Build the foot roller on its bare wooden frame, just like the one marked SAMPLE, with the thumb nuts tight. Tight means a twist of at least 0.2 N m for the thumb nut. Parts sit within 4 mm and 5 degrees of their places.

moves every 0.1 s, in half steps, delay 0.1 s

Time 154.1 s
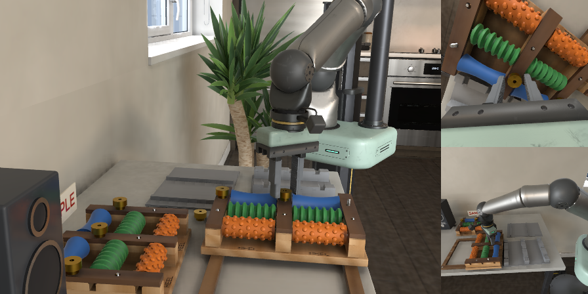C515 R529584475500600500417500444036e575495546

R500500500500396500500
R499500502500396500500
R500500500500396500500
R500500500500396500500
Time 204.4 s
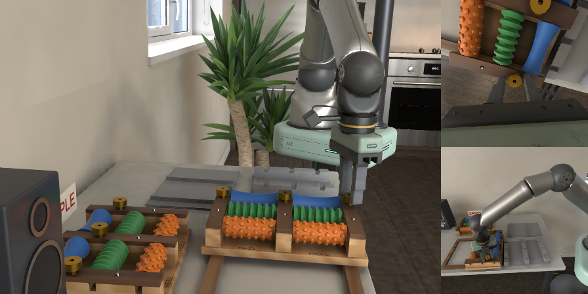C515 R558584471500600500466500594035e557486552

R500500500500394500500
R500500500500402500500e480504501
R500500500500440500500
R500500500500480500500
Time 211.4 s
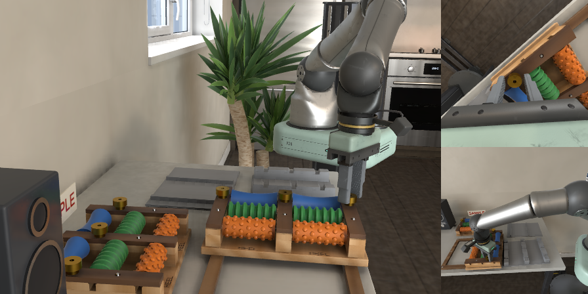C515 R558584471500600500439500421035e590493549

R500500500500394500500
R500500500500394500500
R498498499500394500500
R500500500500394500500
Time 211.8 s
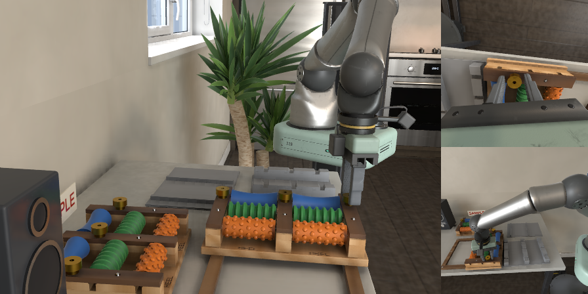C515 R558584471500600500517500401035e584490550

R500502500500394500500
R500500500500394500500
R500498500502394501500e476494502
R500500500502394501500
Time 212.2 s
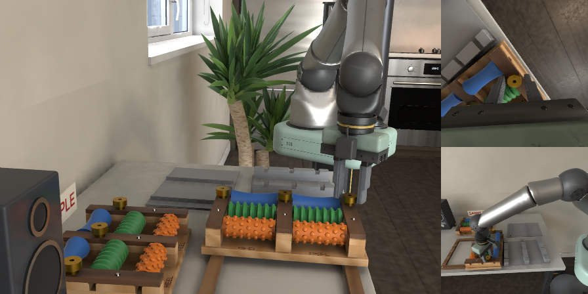C515 R558584471500600499584500446035e577487551

R500500500500394500500
R500500500500394500500
R500500500500394500500
R500500500500394500500
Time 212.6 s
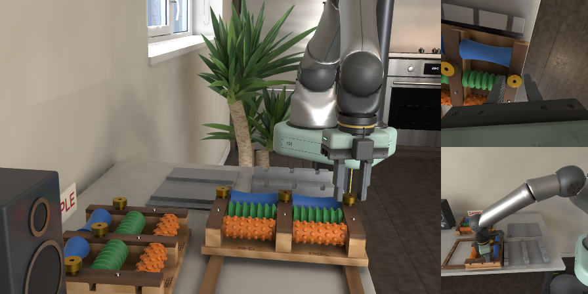C515 R558584471500600500597500525035e570486551

R500500500500394500500e475498504
R500500500500394500500
R500500500500394500500
R500500500500394500500
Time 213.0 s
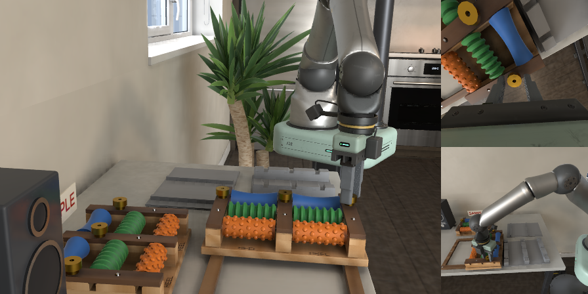C515 R558584470500600500547500588035e564486552

R500500500500392500500
R500500500500394500500
R500500500500394500500e476502502
R500500500500394500500
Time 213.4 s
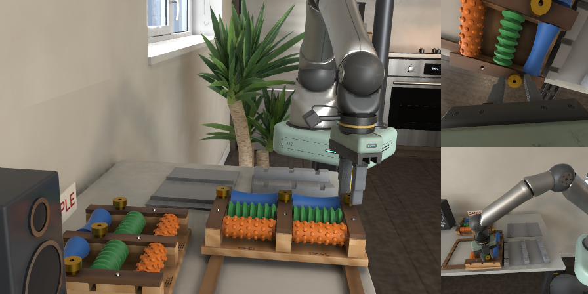C515 R558584471500600500466500594035e557486552

R500500500500394500500
R500502500500402500500
R500502500500440500500
R500500500
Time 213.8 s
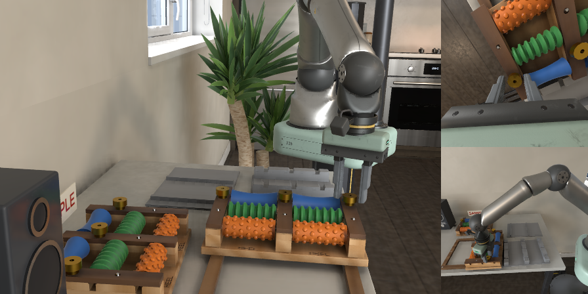C515 R558584470500600500409500541035e551488552

hold
R500500500500500500465
R500500500
hold
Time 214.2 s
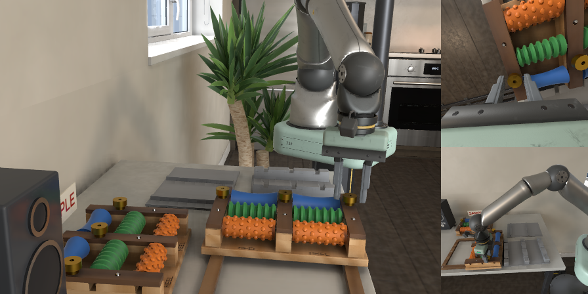C515 R558584470500600500406500533031e550488552

hold
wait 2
R502500501501546498500
R502500501501592498500
R500500500500606500500
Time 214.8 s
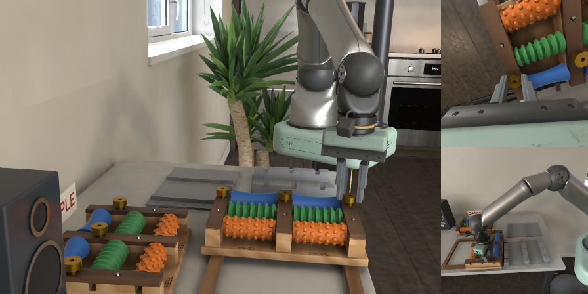C515 R558584471500600500412500547025e551488552

R500500500500606500500
R500500500500606500500e536494500
R502500501498606499500
R502500501498606499500
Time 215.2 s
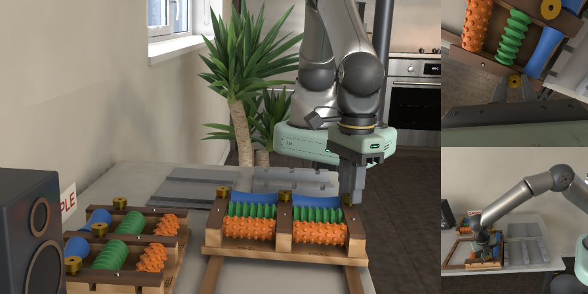C515 R558584471500600500474500597024e558486552

R500500500500606500500
R500500500500606500500
R500500500500606500500
R500500500500606500500
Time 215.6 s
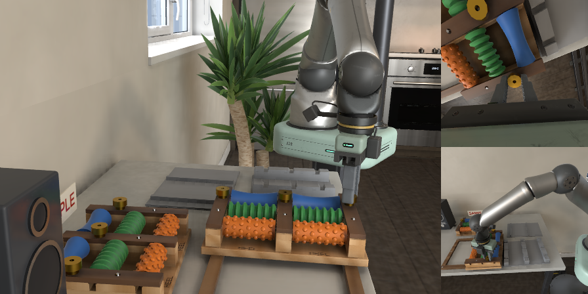C515 R558584471500600500553500585024e565486552

R500500500500606500500
R500500500498606499500
R500500500498606499500e535504498
R500500500500606500500
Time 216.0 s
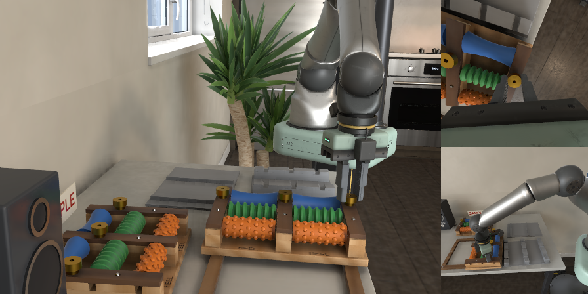C515 R558584471500600500598500518024e571486551

R500500500500606500500
R500500500501606498500
R500500500501608498500
R500500500498608499500
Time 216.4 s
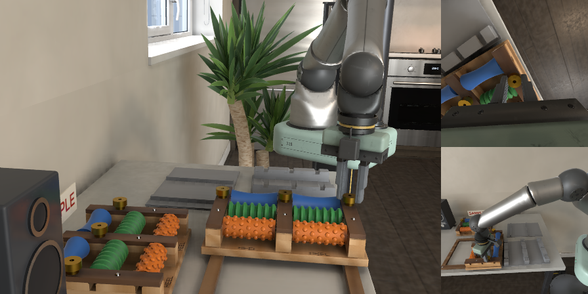C515 R558584471500600500573500432024e580489550

R500500500498606499500
R500500500498606499500e531512497
R500500500498606499500
R500500500500606500500
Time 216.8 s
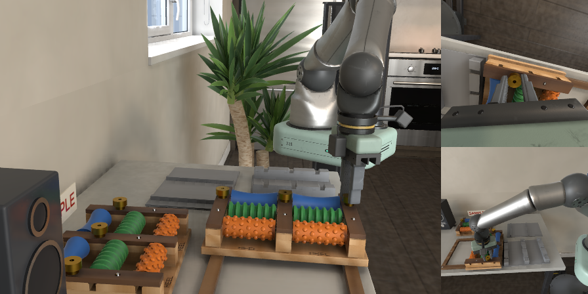C515 R558584471500600500509500400024e584490550

R500500500500606500500
R500500500498606499500
R500500500498606499500
R500500500500606500500e529520496
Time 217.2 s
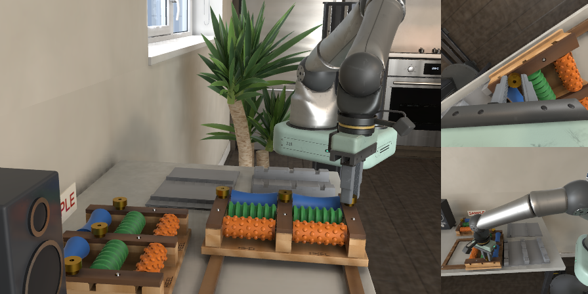C515 R558584471500600500433500426024e590493549

R500500500500598500500
R500500500500560500500
R500500500500520500500
hold
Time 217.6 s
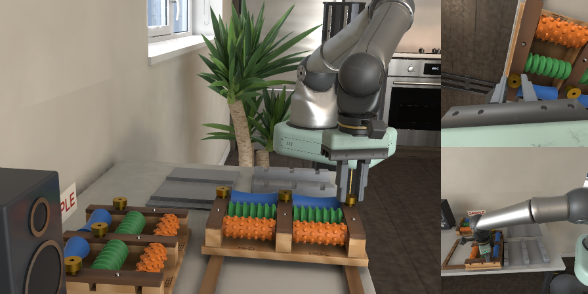C515 R558584471500600500401500483024e595497548

hold
R500500500500500500511
hold
hold
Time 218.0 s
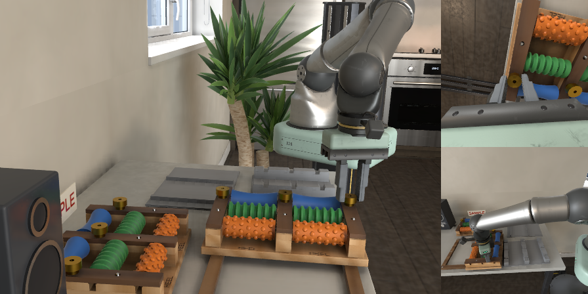C515 R558584471500600500401500485036e595497548

hold
R500500500500492500500
R500500500500454500500
R500500500500414500500
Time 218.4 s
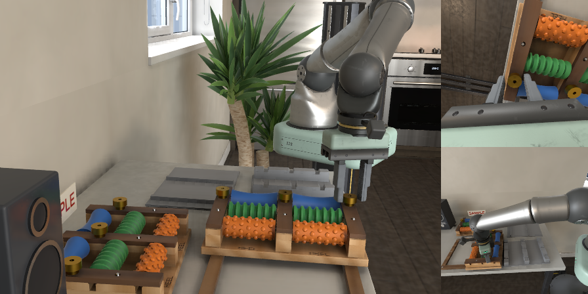C515 R558584471500600500403500477035e595497548

R500500500500396500500
R500500500500394500500
R500500500500394500500e480486503
R500500500500394500500
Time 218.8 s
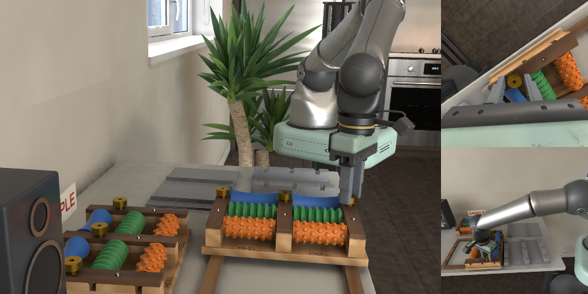C515 R558584471500600500448500415035e589493549

R502500501500394500500
R500498500500394500500
R500500500500394500500
R500500500500394500500
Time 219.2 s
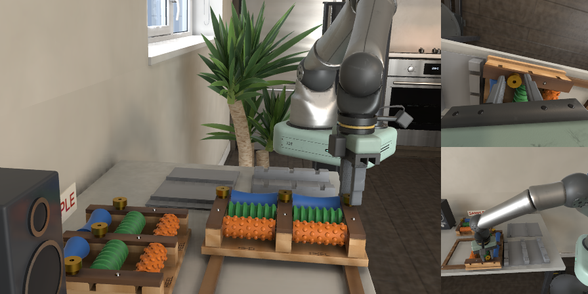C515 R559584470500600499527499404035e584490550

R500500500500394500500
R500500500500394500500e476494502
R500500500502394501500
R500500500502394501500
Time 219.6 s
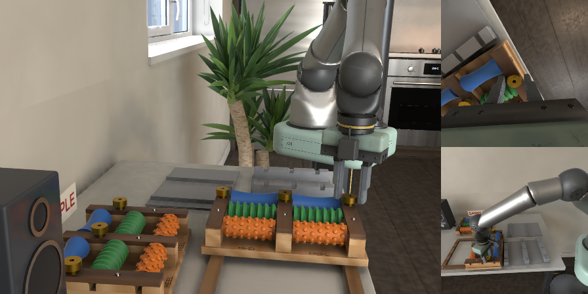C515 R558585471500600500589500455035e577487551

R500500500500394500500
R500500500498394499500
R500500500500394500500
R500498500500394500500
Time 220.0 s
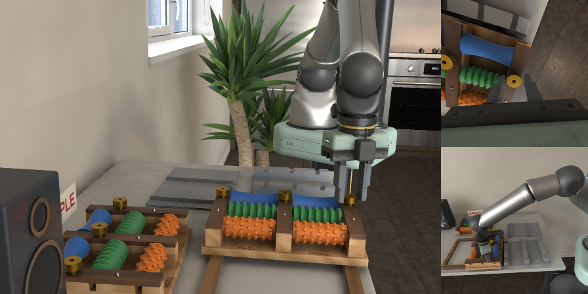C515 R558585471500600500589500545035e569486551

R500500500500394500500
R497500501500394500500e478498502
R500500500500394500500
R502500501500394500500
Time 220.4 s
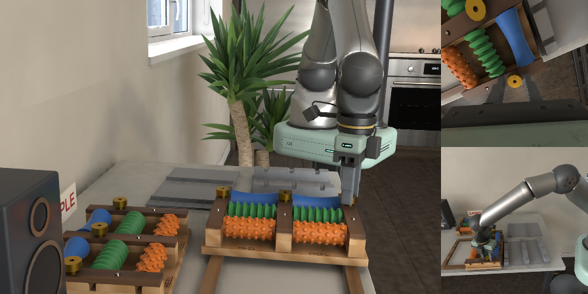C515 R558584471500600500537500593035e564486552

R500500500500394500500
R500500500500394500500
R500500500498394499500
R498500499498394499500
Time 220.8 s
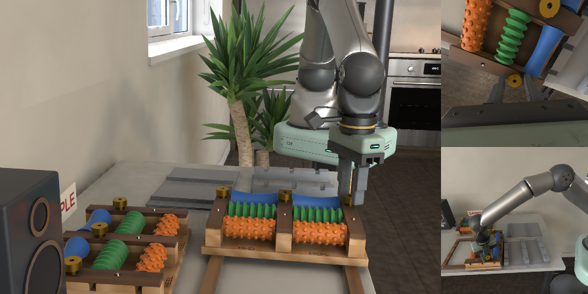C515 R559584471500600500457500590035e558486552

R498500499500394500500
R500500500500402500500
R500502500500440500500
hold
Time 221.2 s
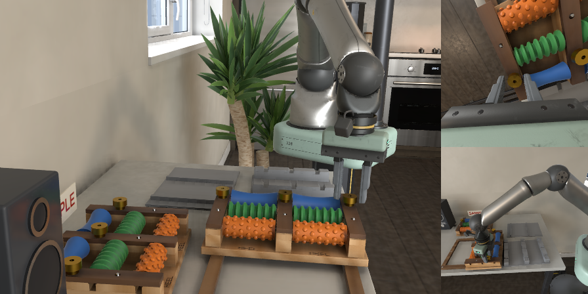C515 R558584471500600500407500536035e550488552

R502500501500498500500
R500498500500500500465
R500500500
hold
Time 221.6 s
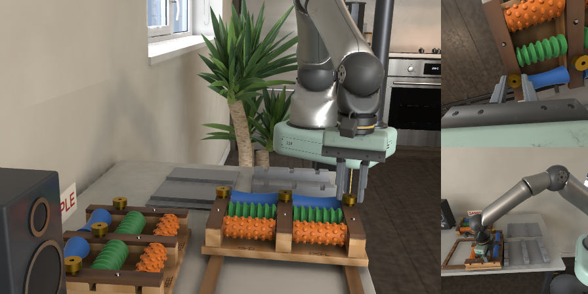C515 R558584471500600500405500533026e550488552

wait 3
R500500500500548500500
R500500500500594500500e532492499
R500500500500606500500
R500500500500606500500
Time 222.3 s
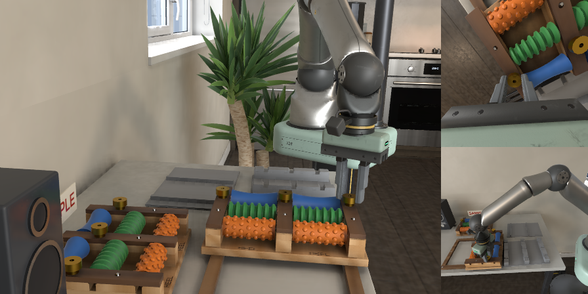C515 R558584471500600500423500564026e553487552

R500500500500608500500
R500500500498608499500
R500500500498608499500
R500500500500608500500
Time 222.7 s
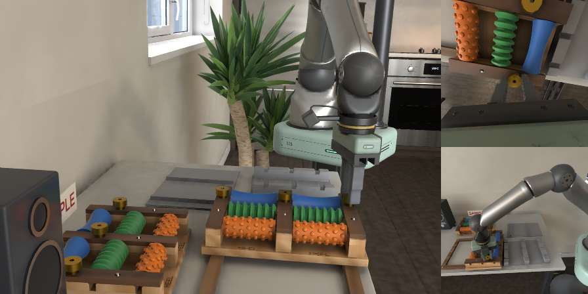C515 R558584471500600500496500600026e560486552

R500500500500606500500
R500500500500606500500e535500498
R500500500500608500500
R500500500500608500500
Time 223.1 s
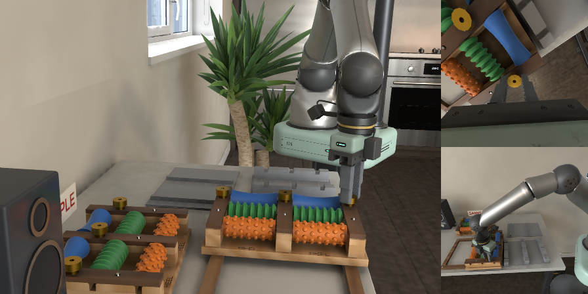C515 R558584471500600500571500570026e567486551

R500500500500608500500
R500500500500608500500
R500500500500608500500
R500500500501608498500
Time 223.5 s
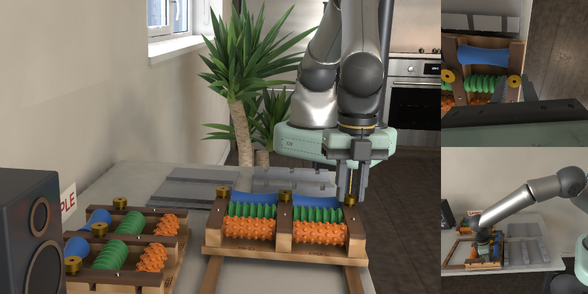C515 R558584471500600500600500494026e573487551

R500500500501608498500e534510495
R500502500498604499500
R500500500498588499500
R500500500500570500500
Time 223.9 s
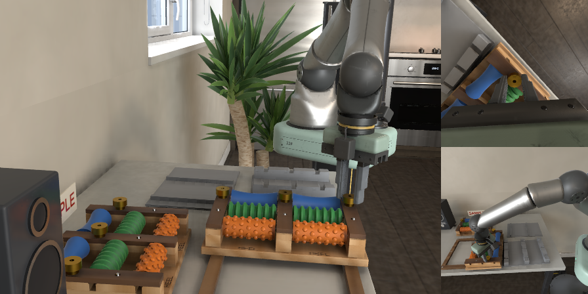C515 R558584471500600500563500422026e580489550

R500500500500564500500
R500502500500564500500
R500502500500562500500
R500502500498562499500
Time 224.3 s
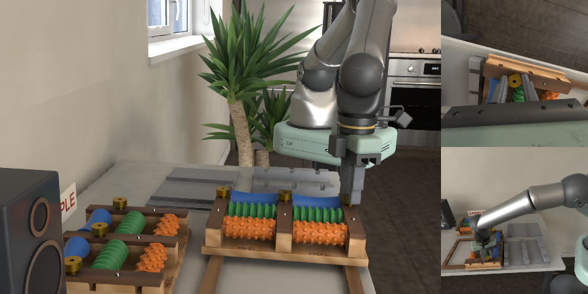C515 R558584471500600500515500401026e584490550

R500502500498562499500
R500502500500562500500
R500502500500564500500
R502500501500564500500e522512498
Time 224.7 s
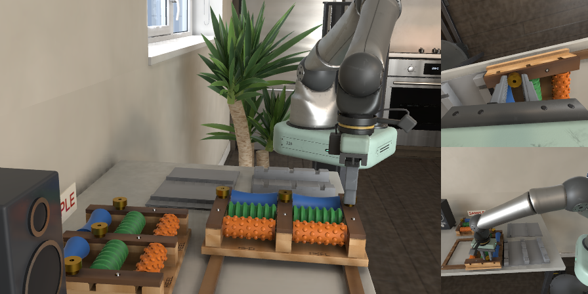C515 R558585471500600500467500405026e587492549

R500500500500562500500
R500500500500562500500
R500500500500498500500
hold
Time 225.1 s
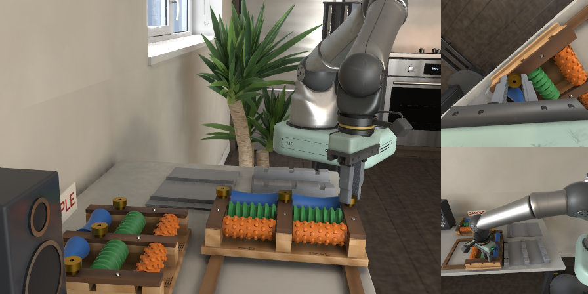C515 R558585471500600500427500431024e591494549

hold
hold
hold
R500500500500508500500
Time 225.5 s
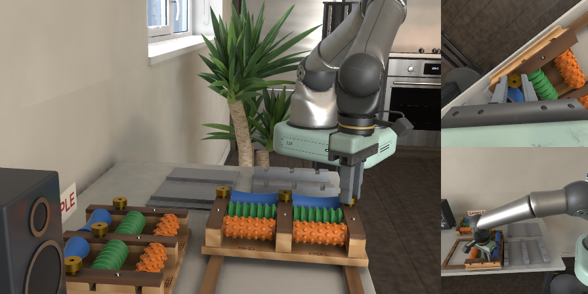C515 R558585471500600500436500423024e590493549

R500500500500518500500
R500500500500516500500
hold
hold
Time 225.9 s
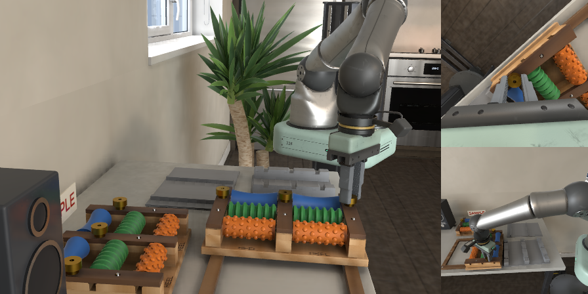C515 R558585471500600500430500428024e591494549

R500500500500504500520
hold
hold
hold
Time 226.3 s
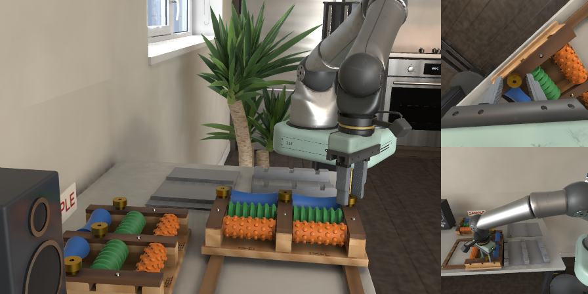C515 R558585470500600500429500429044e591494549

R500496500
R499478502
R499458502
R500438504
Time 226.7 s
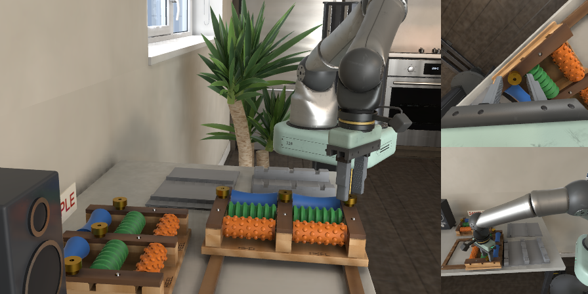C515 R558581471500600500429500430044e591493549

R500424511500500500513
R501420526
R503426539500500500527e513452541
R504434546
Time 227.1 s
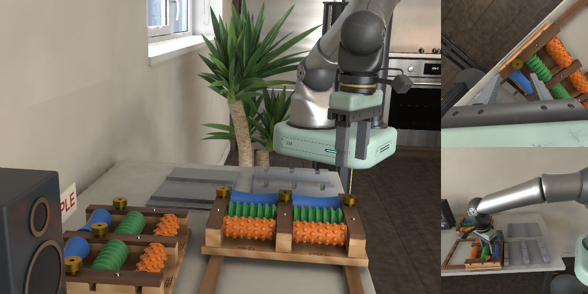C515 R558565475500600500429500430071e590484555

R504442546502500501507
R500456540
R502470529
R501486515
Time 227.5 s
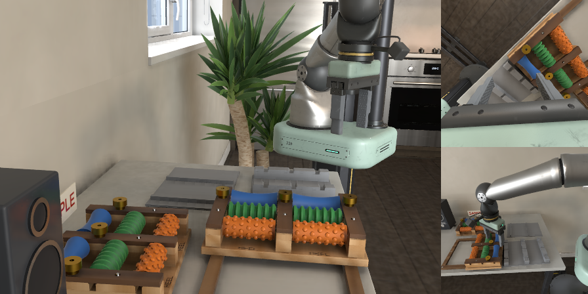C515 R559553484500600500429500430080e593475565

R499496504500500500500
hold
hold
hold
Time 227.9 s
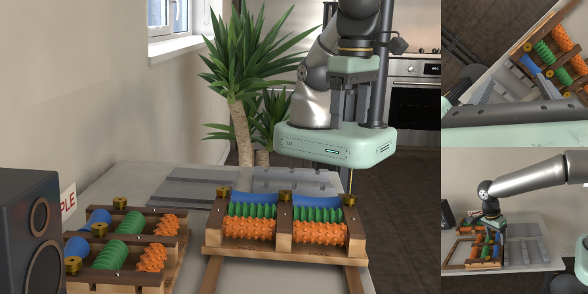C515 R559552485500600500429500430080e593473567

hold
hold
hold
hold
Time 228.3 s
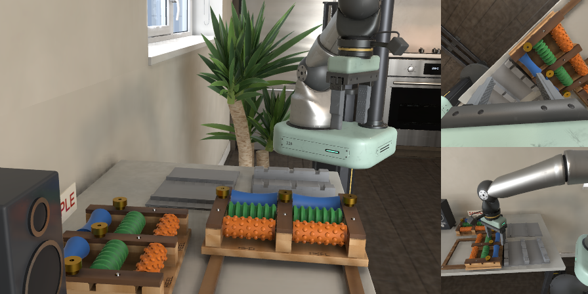C515 R559552485500600500429500430080e593473567

hold
hold
hold
hold
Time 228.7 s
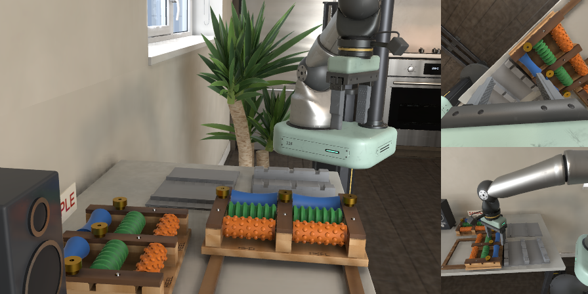C515 R559552485500600500429500430080e593473567

done
